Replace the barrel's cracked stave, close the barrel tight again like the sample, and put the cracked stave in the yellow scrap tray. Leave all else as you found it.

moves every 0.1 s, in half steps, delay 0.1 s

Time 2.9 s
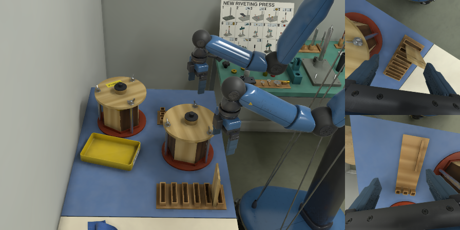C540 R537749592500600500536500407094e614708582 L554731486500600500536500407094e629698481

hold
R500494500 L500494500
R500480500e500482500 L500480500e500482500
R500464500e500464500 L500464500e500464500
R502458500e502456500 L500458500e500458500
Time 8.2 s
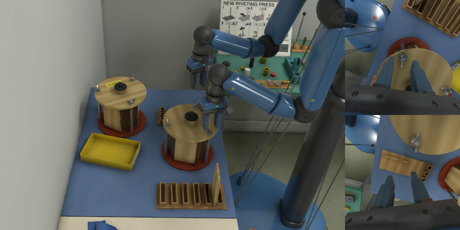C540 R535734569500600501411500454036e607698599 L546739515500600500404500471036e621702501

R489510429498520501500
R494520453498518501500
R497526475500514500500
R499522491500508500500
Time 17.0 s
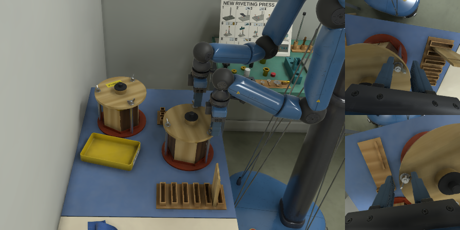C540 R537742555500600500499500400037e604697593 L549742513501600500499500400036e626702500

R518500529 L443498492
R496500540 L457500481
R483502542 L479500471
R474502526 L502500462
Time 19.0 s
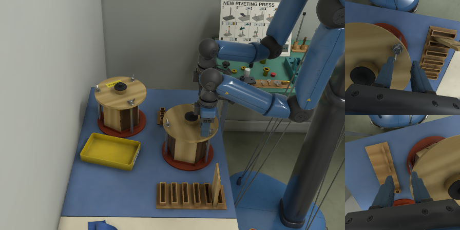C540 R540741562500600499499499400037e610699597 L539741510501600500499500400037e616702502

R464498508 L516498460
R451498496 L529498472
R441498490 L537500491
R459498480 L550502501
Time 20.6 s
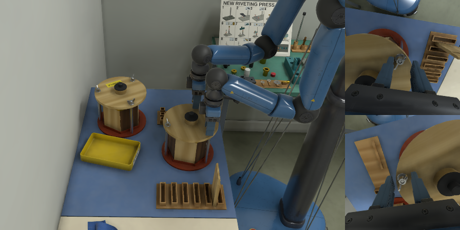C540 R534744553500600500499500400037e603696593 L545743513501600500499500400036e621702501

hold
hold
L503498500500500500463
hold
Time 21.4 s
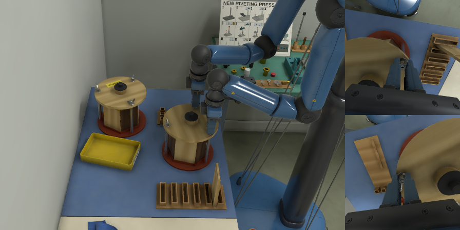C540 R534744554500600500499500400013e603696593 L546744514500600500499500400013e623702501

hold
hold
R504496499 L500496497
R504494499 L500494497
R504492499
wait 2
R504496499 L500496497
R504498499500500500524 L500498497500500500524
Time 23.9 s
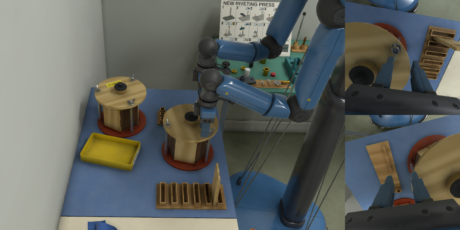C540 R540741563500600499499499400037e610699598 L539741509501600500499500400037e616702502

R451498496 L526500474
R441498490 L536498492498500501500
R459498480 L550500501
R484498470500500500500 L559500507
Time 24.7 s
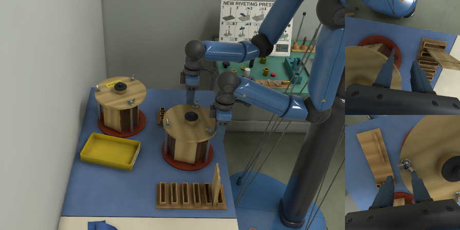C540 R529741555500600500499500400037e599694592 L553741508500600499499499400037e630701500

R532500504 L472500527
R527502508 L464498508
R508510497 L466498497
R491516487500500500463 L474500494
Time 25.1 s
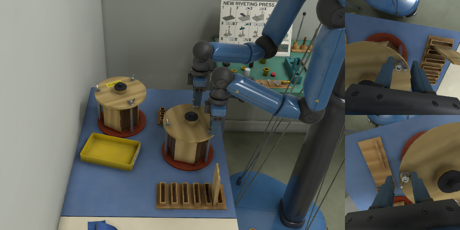C540 R535741555500600500499500400037e604697594 L548741513500600499499499400037e624702501

R489512488 L491510501
L510518510
L512512511
L506502505
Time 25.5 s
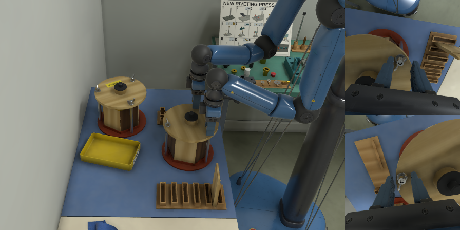C540 R534744553500600500499500400029e603696593 L545743513500600500499500400037e622702501

hold
L500498500500500500463
hold
hold
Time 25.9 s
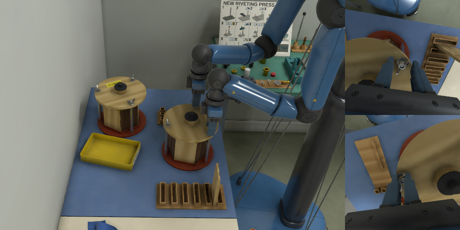C540 R534743554500600500499500400013e603696593 L546743514500600499499499400037e623702501

hold
hold
hold
hold
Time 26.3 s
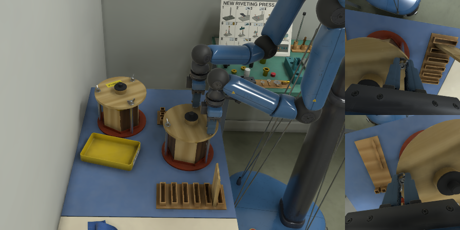C540 R534743554500600500499500400013e603696593 L546743514500600500499500400013e623702501

hold
hold
R500496500 L502498499
R500494500 L502496499
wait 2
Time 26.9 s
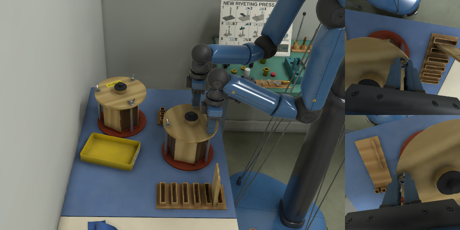C540 R534743554500600500499500400013e603696593 L546743514500600500499500400013e623702501

hold
R502490499500468500500 L502490499500502500500
R499482498500434500500 L503482500500504500500
R490486497500418500500 L506488513500506500500
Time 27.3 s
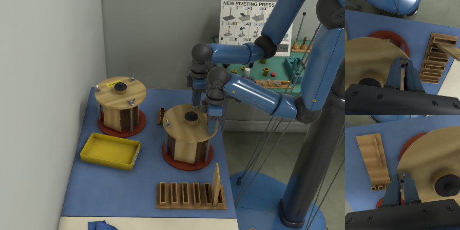C540 R534741553500600500516500401013e603696593 L546741514500600500498500400013e623702501

R480496497502412499500 L510498527500510500500
R473502497502404499500 L512504538500512500500
R470504496500396500500 L513508540500510500500
R470506496498394501500 L510512527502508499500
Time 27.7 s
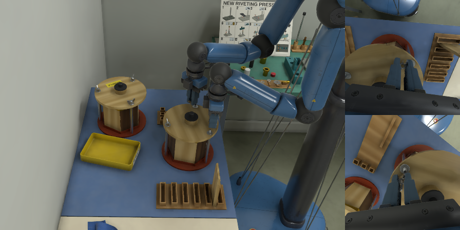C540 R529741553501600500577500436013e599694591 L549741521500600499491499400013e623702500

R472506495498400501500 L505516514502506499500
R482508495500412500500 L503516505500506500500
R492512499501424502500 L501514502
R498516501501432502500 L500508500
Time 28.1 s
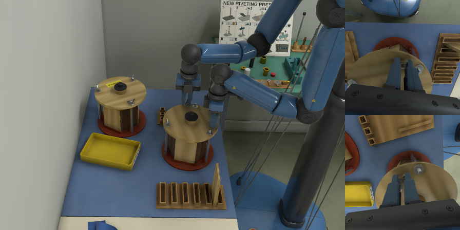C540 R524743552501600500600499503013e594692589 L549745524500600499486500401013e624702500

R501516502500442500517 L500502500500502500517
R500510500500466500500
R500504500500488500500
hold
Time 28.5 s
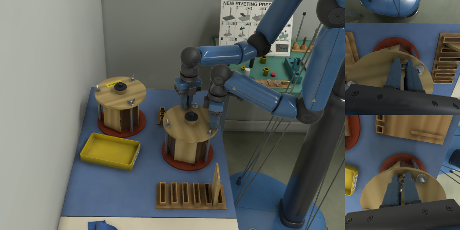C540 R524745552500600501593500536013e594692589 L549745524500600499485499401013e624702500

hold
hold
R500498500
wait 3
R500494500500512500500 L500488500500496500500
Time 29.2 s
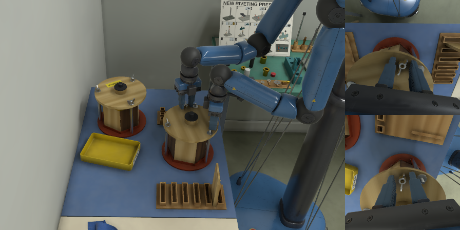C540 R524745552500600501593500537030e594692589 L549745524500600499485500401030e624702500

R500488500500528500500 L500476497500492500500
R500478500500550500500 L501468492500490500500
R499470498500570500506 L503468480500486500500
R497472492500580500500 L505478452500482500500
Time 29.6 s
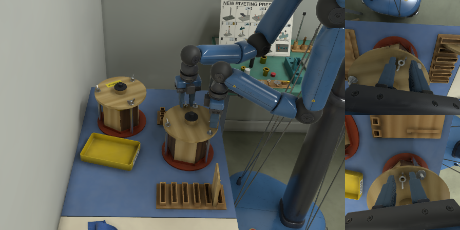C540 R524743552500600501599500515030e594692589 L549741523500600500490500401030e623702500

R491480484500586500500 L509492425500478500500
R482490471500594500500 L510498407500474500500
R476496463500602500500 L510498400500472500500
R474500460500606500500 L512500396500472500500
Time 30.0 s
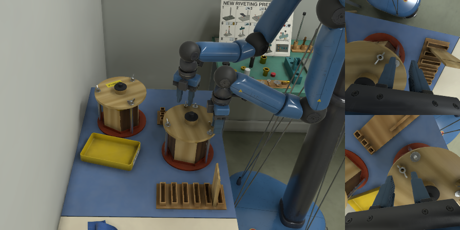C540 R522738548500600500587500451036e591690586 L551738508500600500507500400030e627702501

R476500458500608500500 L511500397498474501500
R476500458500608500500 L509498408497476500500
R475498461498608501500 L508498421497480500500
R475498461498608501500 L505500445497486500500
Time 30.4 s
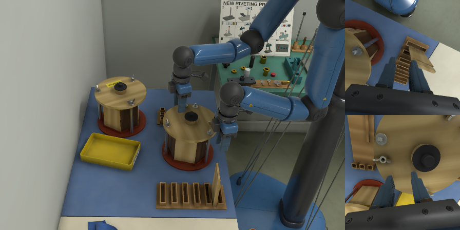C540 R516738539501600500523500403036e584684580 L554738486500600501527501404030e628702504

R475500461500606500500 L503500466498490501500
R474498460500606500500 L501500484
R475498461498606501500
R477498465498596501500
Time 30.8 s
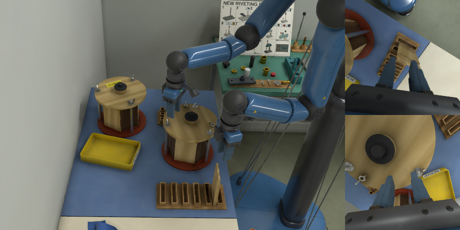C540 R510738530501600500445500417036e577675574 L554738477500600500534500406030e626702504

R482500471500582500500
R487502482500558500500
R494504492500534500500
R498502497498516501500
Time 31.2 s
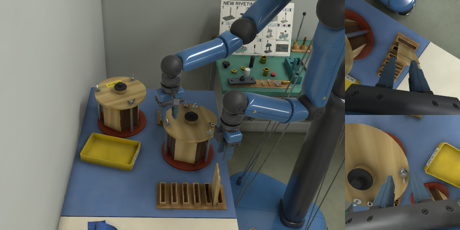C540 R506739524500600500407500464036e571667568 L554738477500600500534500406030e627702504

hold
hold
hold
R501512502
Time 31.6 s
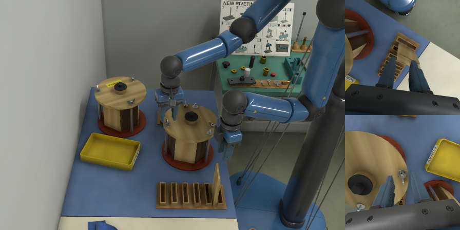C540 R506739523500600499404500471036e571666568 L554738478500600500534500406030e627702504

R501522502503498500500
R500526500
R500524497500498500500
R502514499
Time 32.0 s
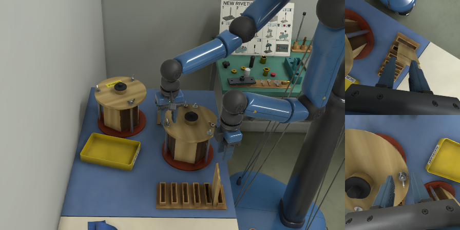C540 R506743524500600500405500470036e570664567 L554738478500600500534500406030e627702504

hold
hold
R500498500500500500464
hold
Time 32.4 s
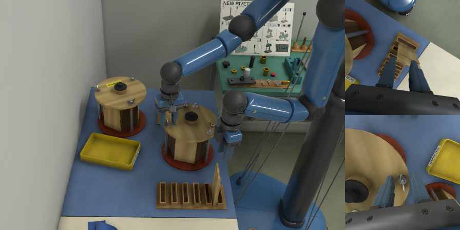C540 R506745523500600500405500470036e570663567 L554738478500600500534500406030e627702504

hold
hold
hold
hold
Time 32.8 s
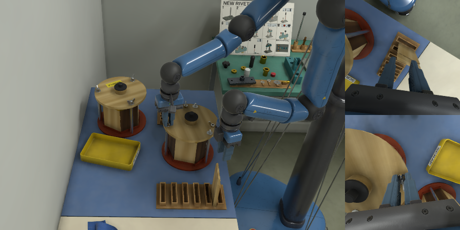C540 R506745523500600500405500470014e570663567 L554738478500600500534500406030e627702504

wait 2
R501500502500454500500
R500500500500408500500
R500500500500394500500
R500500500500394500500
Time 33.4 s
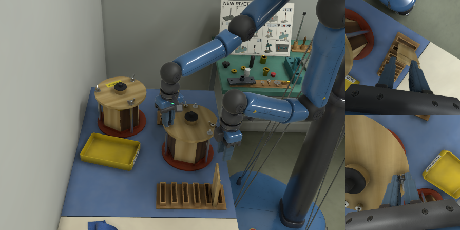C540 R506745523500600500421500439014e570663567 L554738477500600500534500406030e626702504

R500500500500392500500
R500500500500392500500
R500500500500392500500
R500500500500400500523
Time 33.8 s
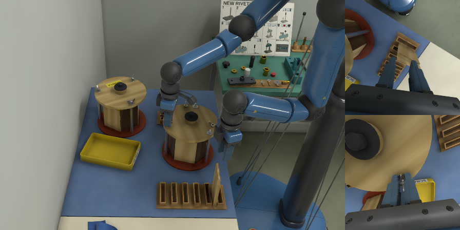C540 R506745524500600500491500400014e570663567 L554738478500600500534500406030e627702504

R500500500500438500500
hold
hold
R500500500500500500500
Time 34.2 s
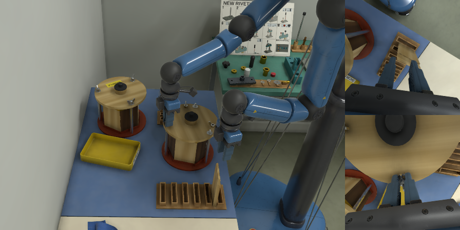C540 R506745524500600500538500408017e570664567 L554738478500600500534500406030e627702504

hold
hold
R510496507496500505500
R518492515494500509500
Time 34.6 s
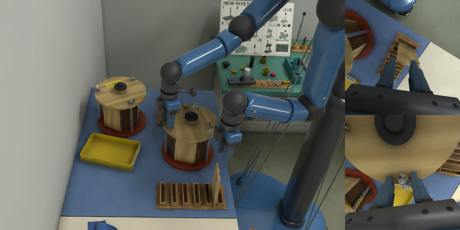C540 R506745524500600500538500408037e570663567 L554738477500600500534500406030e626702504

R524490520494500509500
R522488521493500510500
R516494526
R504498529
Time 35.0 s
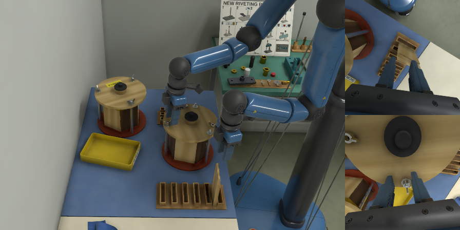C540 R510743527493600495538498408037e581679575 L554738478500600500534500406030e626702504

R485500530
R473500534500500500500 L499500498
R466500521
R464500501
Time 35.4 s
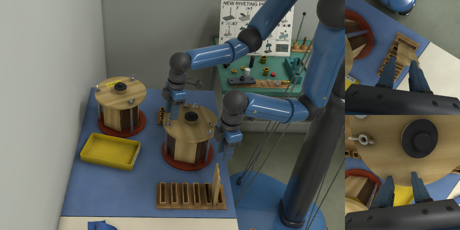C540 R508742534492599494539497408037e581681579 L555738477500600500534500406030e627702504

R457498481
R448498471
R461498466
R489498466
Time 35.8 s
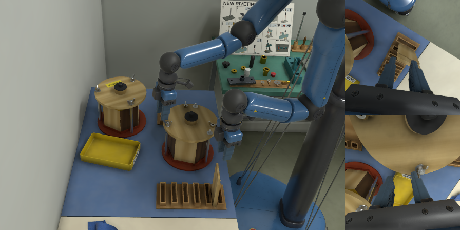C540 R499742531492599494539498408037e571670574 L555738478500600500534500406030e626702504

R512500465
R527498466
R535498480
R537500501
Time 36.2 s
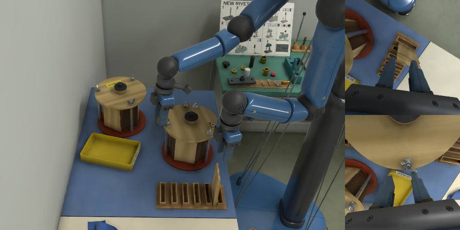C540 R499742524492600494539498408037e570666569 L554738477500600500534500406030e626702504

R544502518
R554502531
R541500534
R515498536
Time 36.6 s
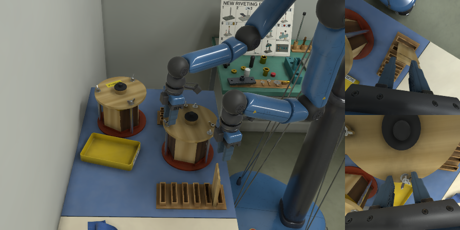C540 R509742527492599494538498408037e580679575 L554738477500600500534500406030e626702504

R488500535
R473502534
R466502521
R464500501
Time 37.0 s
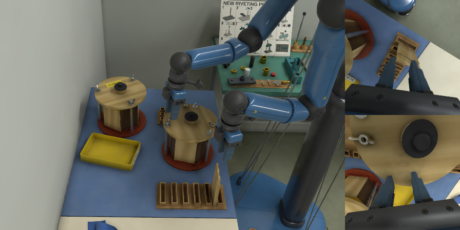C540 R508742534492599494539497408037e581681579 L555738477500600500534500406030e626702504

R457498481
R448498471
R461496466
R489498466
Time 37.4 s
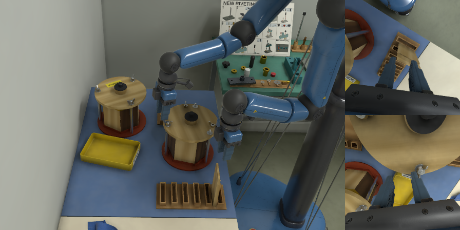C540 R499742531492600494539498408037e571670574 L555738478500600500534500406030e626702504

R513500466
R529498468
R535498480
R536500499
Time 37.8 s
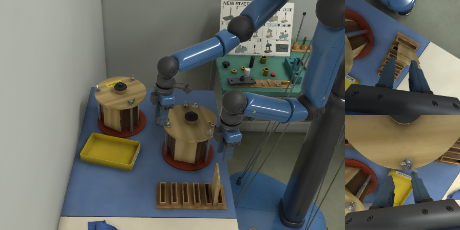C540 R500742524492599494539498408037e570666570 L554738477500600500534500406030e626702504

R526500506
R513502505
hold
hold
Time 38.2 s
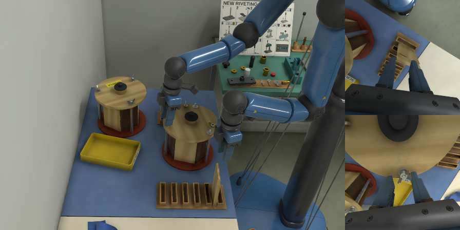C540 R505742524491599494538498408037e576673572 L554738477500600500534500406030e626702504

R526500516
R546500531
R533500536
R507498534
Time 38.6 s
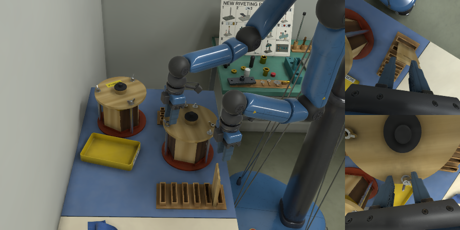C540 R510742527492599494538498408037e581679575 L554738477500600500534500406030e626702504

R485498535
R470500531
R463500514
R461498493
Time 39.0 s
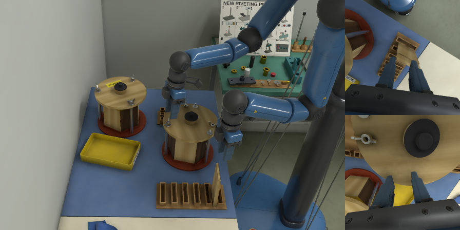C540 R508742534492599494539498408037e581681579 L555738477500600500534500406030e626702504

R455498478
R451498469
R469498466
R496498466
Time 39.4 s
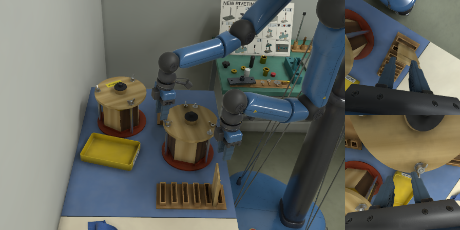C540 R498742531492600494539498408037e571669574 L554738478500600500534500406030e626702504

R517498466
R531498468
R537498486
R539500507
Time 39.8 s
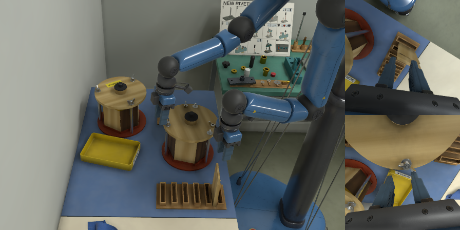C540 R500741523492599494539498408037e571667569 L554738477500600500534500406030e626702504

R547502521
R552502532
R531500537
R505500535
